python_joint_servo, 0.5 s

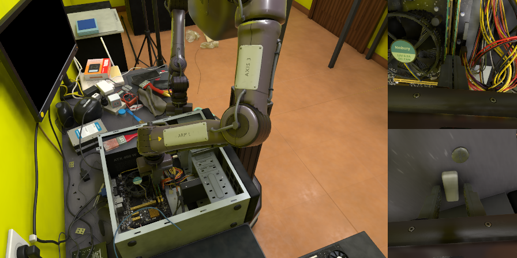R joints -2 37 -72 91 -6 -33 15, 191 -49 18, 14 35 -93, -92 39 1, 34. L joints 22 40 -63 83 -51 -43 14, 358 197 59, 4 0 -100, -100 1 -4, 0. Torso joints 934. Base. Camera 425 773 901, -24 -65 -72, -94 35 0
right.servo_j([-0.031, 0.643, -1.264, 1.589, -0.107, -0.577, 0.259])
right.gripper.move(0.034)
left.servo_j([0.377, 0.694, -1.094, 1.452, -0.888, -0.745, 0.240])
left.gripper.move(0.000)
torso.move(0.934)
base.move(0.000, 0.000, 0.000)

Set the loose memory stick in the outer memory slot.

right.servo_j([-0.029, 0.644, -1.261, 1.593, -0.114, -0.581, 0.263])
left.servo_j([0.383, 0.660, -1.107, 1.389, -0.875, -0.734, 0.216])
torso.move(0.933)
